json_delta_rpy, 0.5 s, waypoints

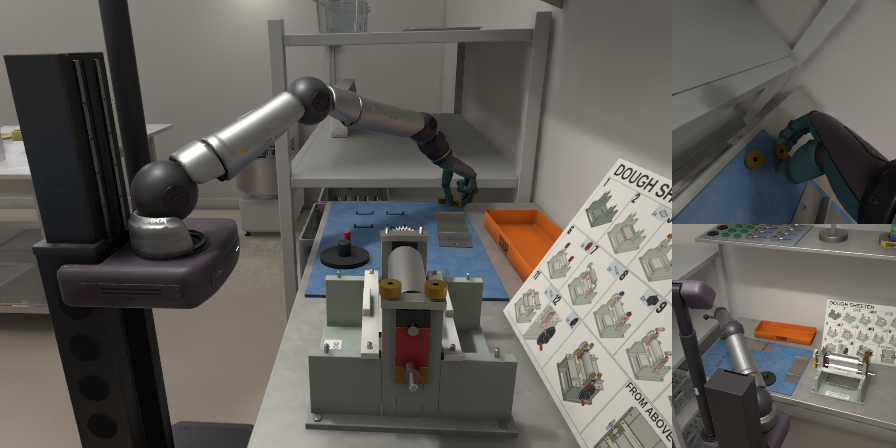R 659 487 24, 0 0 -100, 97 25 0, 16, tips 15 32 124, 24 64 125, 6 63 124, -10 40 62, -21 40 56. Base. Camera 450 -843 439, -9 94 -34, 100 8 -2

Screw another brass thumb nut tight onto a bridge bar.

{"arm": {"position": {"x": -11.9, "y": -38.5, "z": 37.0}, "rotation": {"roll": -0.1, "pitch": 0.1, "yaw": 4.4}, "grip": 0.02, "thumb": {"thumb_x": 1.4, "thumb_y": 7.2, "thumb_z": -1.9}, "index": {"index_x": -1.1, "index_y": -6.4, "index_z": -1.7}, "middle": {"middle_x": -0.1, "middle_y": -3.2, "middle_z": -1.2}, "ring": {"ring_x": 0.1, "ring_y": 0.4, "ring_z": -4.3}, "little": {"little_x": -0.3, "little_y": 1.2, "little_z": -3.7}}}
